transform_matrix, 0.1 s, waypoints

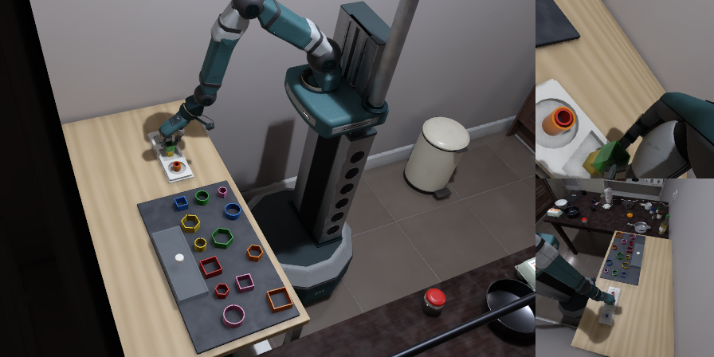R 557 -99 865, 1 -17 -99, 100 1 1, 13, tips 15 27 125, 15 66 126, 6 43 68. Base. Camera 1026 1269 2287, -37 -57 -73, -89 43 12
matrix: -0.009 1.000 0.014 0.557 0.985 0.011 -0.170 -0.099 -0.170 0.013 -0.985 0.865; gripper: 0.013; thumb: 0.015 0.027 0.125; index: 0.015 0.066 0.126; middle: 0.006 0.043 0.068
base: 0.000 0.000 0.000

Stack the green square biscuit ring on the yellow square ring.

matrix: -0.022 1.000 0.004 0.557 0.984 0.023 -0.174 -0.098 -0.174 0.000 -0.985 0.854; gripper: 0.000; thumb: 0.015 0.033 0.124; index: 0.015 0.061 0.125; middle: 0.006 0.043 0.069
